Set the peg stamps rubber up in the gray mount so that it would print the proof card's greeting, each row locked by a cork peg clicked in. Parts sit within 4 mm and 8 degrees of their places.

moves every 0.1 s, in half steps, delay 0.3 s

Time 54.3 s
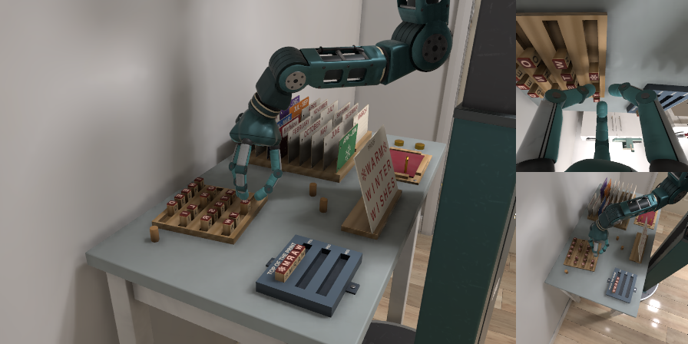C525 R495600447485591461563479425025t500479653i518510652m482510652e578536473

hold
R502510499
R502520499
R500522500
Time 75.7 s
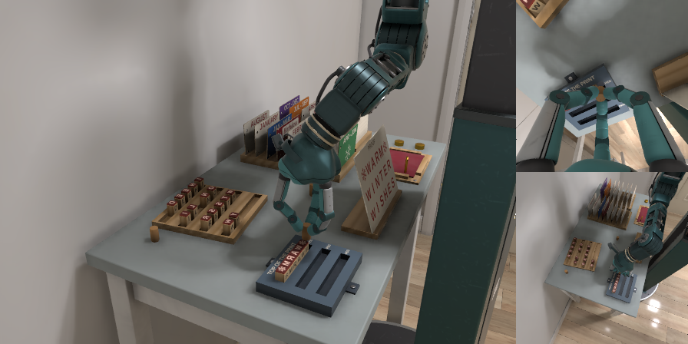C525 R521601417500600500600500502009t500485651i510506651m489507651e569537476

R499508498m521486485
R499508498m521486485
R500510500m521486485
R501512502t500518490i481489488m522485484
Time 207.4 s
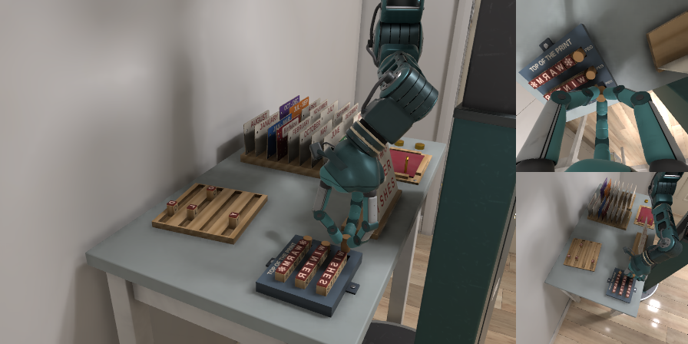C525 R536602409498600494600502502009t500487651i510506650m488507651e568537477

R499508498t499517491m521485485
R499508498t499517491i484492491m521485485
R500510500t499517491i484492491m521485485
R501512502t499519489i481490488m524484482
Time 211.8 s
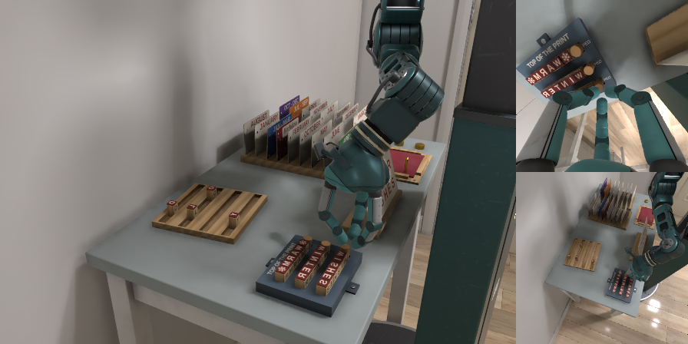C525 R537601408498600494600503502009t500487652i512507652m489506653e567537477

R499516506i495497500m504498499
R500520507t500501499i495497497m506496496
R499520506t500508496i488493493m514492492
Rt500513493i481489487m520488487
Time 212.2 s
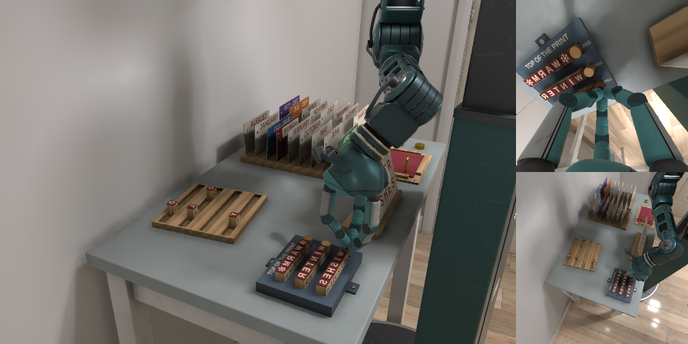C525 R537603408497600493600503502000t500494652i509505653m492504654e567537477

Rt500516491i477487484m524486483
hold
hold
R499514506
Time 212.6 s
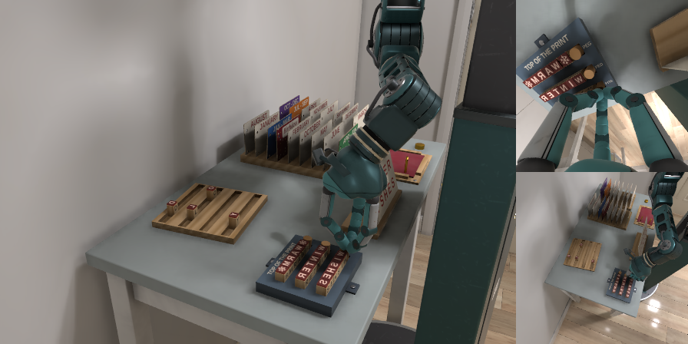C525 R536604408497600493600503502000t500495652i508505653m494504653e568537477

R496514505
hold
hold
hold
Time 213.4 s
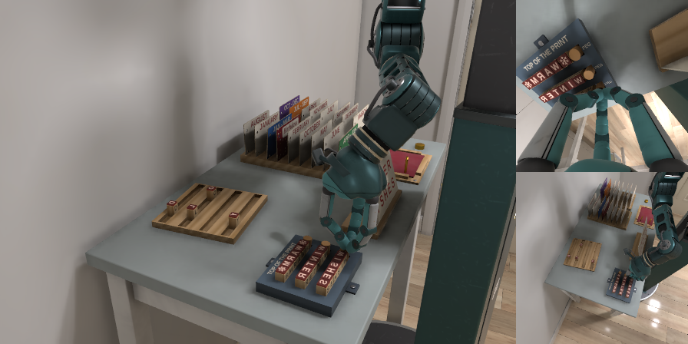C525 R536604409497600493600503502000t500495651i507504653m494504653e568537477

R502468496t500497500i501501499m498501499
R503464491t500497501i502501500
R503450483t500494500i504502499m495503499
R503436476t500497501i502501500m498501500
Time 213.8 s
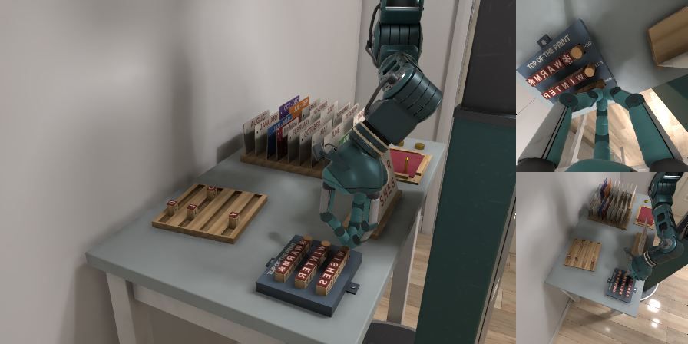C525 R537601408498600494600503502000t500494652i507504653m494504653e568537477

R503438476t500493500i506503500m494504500
R503448479t500497500i503501500m498501500
R502464484t500492500i507504500m494504500
R502482492m495503500
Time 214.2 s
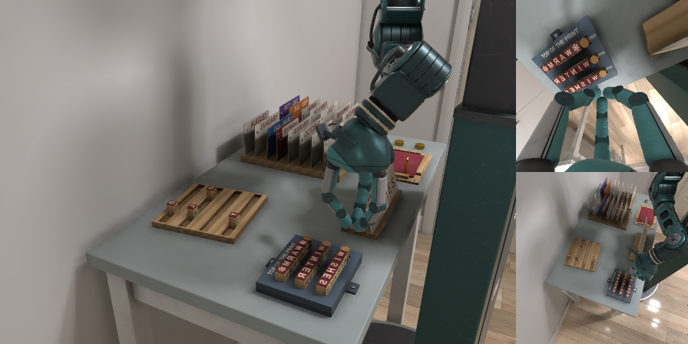C525 R537590405497600494600503502006t500488652i510506652m490506652e567537474

R501492497
hold
hold
hold
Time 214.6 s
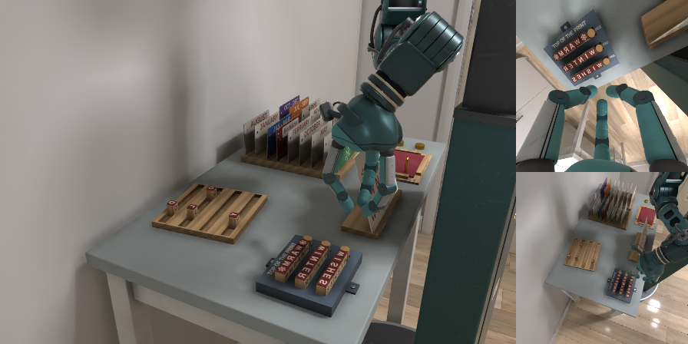C525 R538582402498600494600503502019t500481653i515509652m485509652e566537470

hold
hold
hold
hold
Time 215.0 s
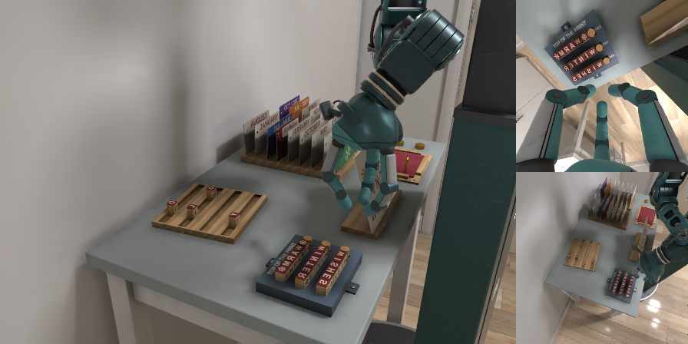C525 R538581402498600494600502502024t500480653i517510652m483510652e566537469

hold
hold
hold
hold
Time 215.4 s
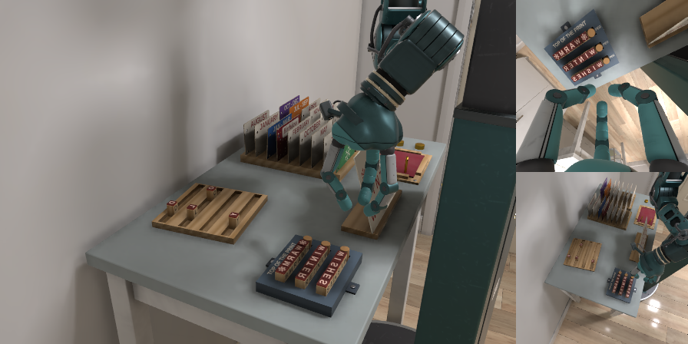C525 R538581402498600494600502502024t500480653i517510652m483510652e566537469

done
